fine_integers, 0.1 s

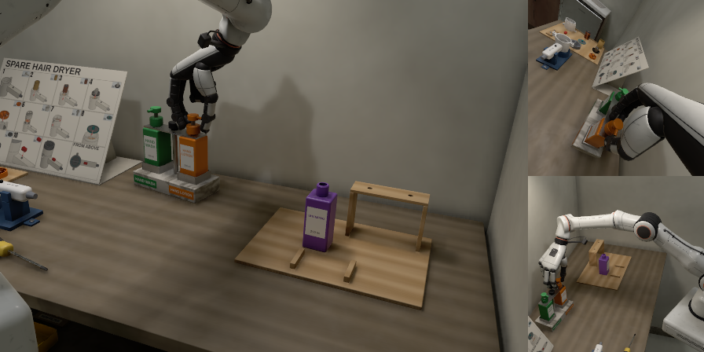R 713 313 1003, 1 -1 -100, -17 99 -1, 39, tips 21 36 176, 34 96 178, 9 96 178, -14 57 94, -30 55 84. Base. Camera 61 -552 1306, 67 65 -37, 71 -71 4
71289,31274,100252,-2662,31175,-117,3873,2114,3633,17616,3384,9626,17816,909,9648,17778,-1373,5682,9407,-3012,5528,8439,0,0,0

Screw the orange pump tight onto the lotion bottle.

71163,31359,100016,-4042,31208,27,3889,2120,3592,17615,3382,9631,17814,907,9654,17774,-1380,5691,9414,-2979,5519,8437,-10,15,-2
